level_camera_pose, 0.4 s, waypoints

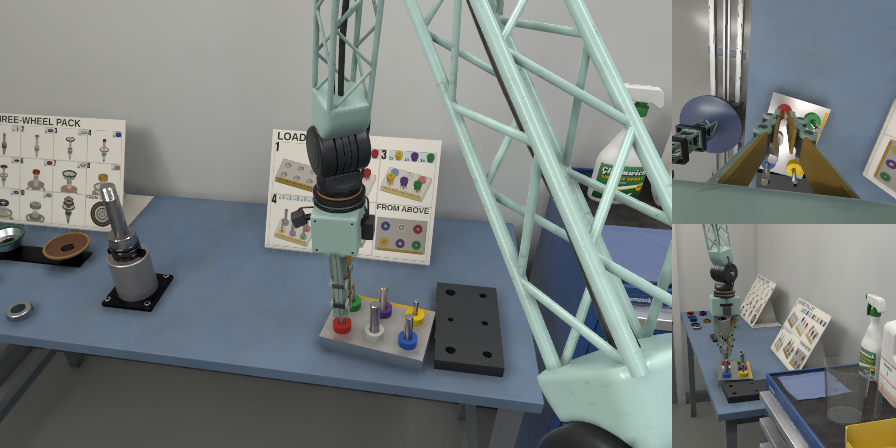R -3 718 773, 1 100 -1, 17 0 98, 13. Base. Camera 816, -1 56 83, 100 2 0
R499679443501600499517500598013 B500500500

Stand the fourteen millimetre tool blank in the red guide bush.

R499681443501600500517500598007
